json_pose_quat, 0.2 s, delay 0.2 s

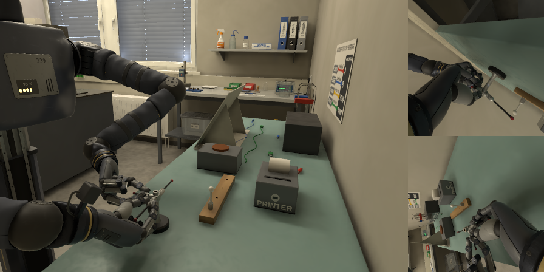R 532 -45 929, -15 99 0, 70 11 -71, 4, tips 14 36 124, 24 54 125, 6 57 124, -10 43 56, -22 42 51. L 491 -16 930, 99 16 -1, -14 89 43, 4, tips 15 -38 124, 23 -58 125, 6 -55 125, -10 -43 56, -22 -42 51. Camera 853 -439 1244, -41 86 -29, 90 44 2
{"right": {"position": [0.532, -0.045, 0.929], "rotation": [0.672, -0.631, -0.320, -0.220], "gripper": 0.004, "thumb": [0.014, 0.036, 0.124], "index": [0.024, 0.054, 0.125], "middle": [0.006, 0.057, 0.124], "ring": [-0.010, 0.043, 0.056], "little": [-0.022, 0.042, 0.051]}, "left": {"position": [0.491, -0.016, 0.930], "rotation": [0.674, 0.099, 0.702, 0.208], "gripper": 0.004, "thumb": [0.015, -0.038, 0.124], "index": [0.023, -0.058, 0.125], "middle": [0.006, -0.055, 0.125], "ring": [-0.010, -0.043, 0.056], "little": [-0.022, -0.042, 0.051]}}

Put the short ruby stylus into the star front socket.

{"right": {"position": [0.532, -0.046, 0.927], "rotation": [0.671, -0.632, -0.320, -0.219], "gripper": 0.000, "thumb": [0.013, 0.050, 0.119], "index": [0.022, 0.048, 0.123], "middle": [0.005, 0.053, 0.122], "ring": [-0.010, 0.043, 0.055]}, "left": {"position": [0.494, -0.016, 0.930], "rotation": [0.618, 0.235, 0.670, 0.338], "gripper": 0.000, "thumb": [0.015, -0.049, 0.120], "index": [0.022, -0.050, 0.122], "middle": [0.006, -0.051, 0.124], "ring": [-0.010, -0.043, 0.055], "little": [-0.021, -0.041, 0.052]}}
